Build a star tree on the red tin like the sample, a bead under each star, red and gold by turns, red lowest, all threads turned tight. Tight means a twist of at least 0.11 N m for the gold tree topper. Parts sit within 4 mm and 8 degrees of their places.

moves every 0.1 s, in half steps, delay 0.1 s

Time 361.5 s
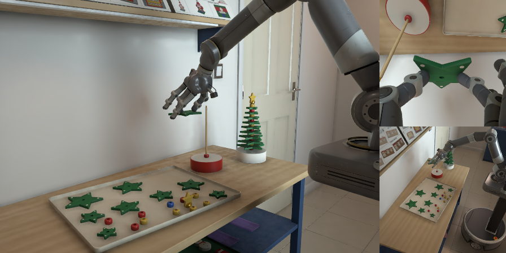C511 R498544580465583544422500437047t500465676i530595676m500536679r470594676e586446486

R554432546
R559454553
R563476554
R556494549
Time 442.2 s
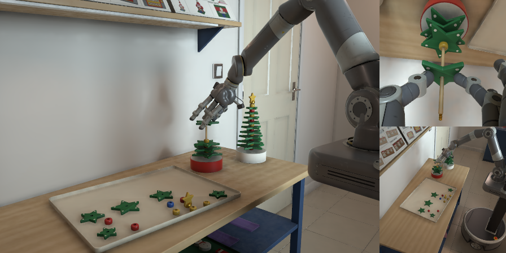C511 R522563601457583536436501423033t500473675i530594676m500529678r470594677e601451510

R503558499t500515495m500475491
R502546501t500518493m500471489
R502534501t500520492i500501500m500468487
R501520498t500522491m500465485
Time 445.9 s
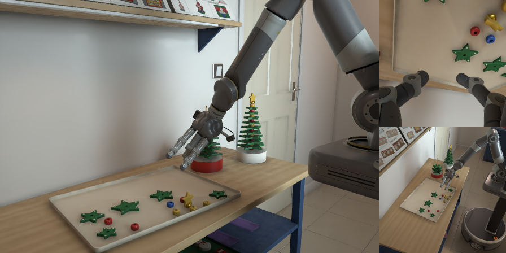C511 R498582526455586524454501411047t500463676i530622659m500534678r470625657e585445481

R447514417499492497500
R447514417499492497500
R446514414498490499500e459516443
R445514416498490499500e461520442
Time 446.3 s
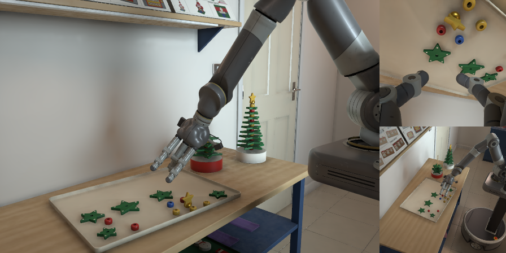C511 R486585507455587520460501408047t500463676i530622659m500534678r470625657e576448470

R441518410498490499500e460526439
R443520411501492498500e464528441
R445520416501494498500e467528444
R448522419498494499500e468534442
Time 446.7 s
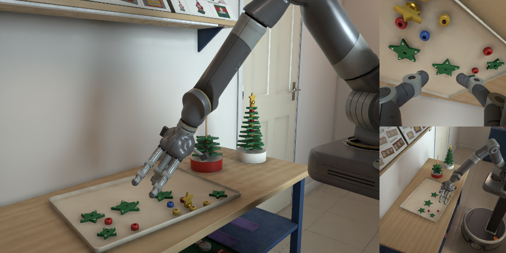C511 R473589488455588517466501406048t500463676i530622659m500534678r470625657e567453457

R449526418498494499500e470536443
R449528420500494500500
R456534430500494500500
R464542445
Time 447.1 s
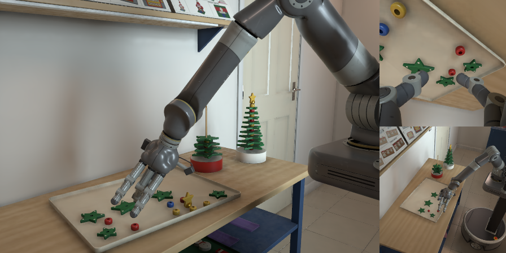C511 R462595471455588515470501405048t500463676i530622659m500534678r470625657e560462444

R478544463
R490540484
R497528496
R501512503
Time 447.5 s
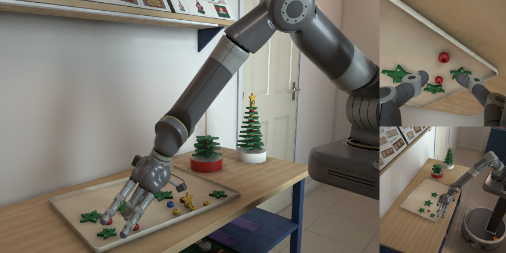C511 R457605464455588514471501404048t500463676i530622659m500534678r470625657e554470438

hold
hold
hold
R501516498500498500500t500505500i500503497m500495500
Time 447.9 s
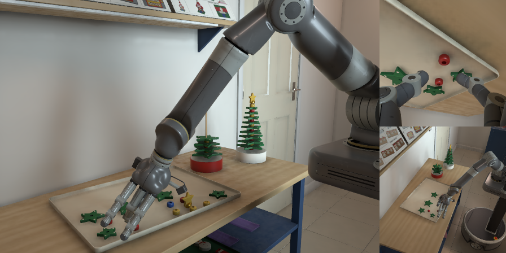C511 R458605464455588514471501404048t500463676i530622659m500534678r470625657e553471439

R504530497
R503532499m500495500
R503528499t500505500i500503497m500495500
R503520499m500495500
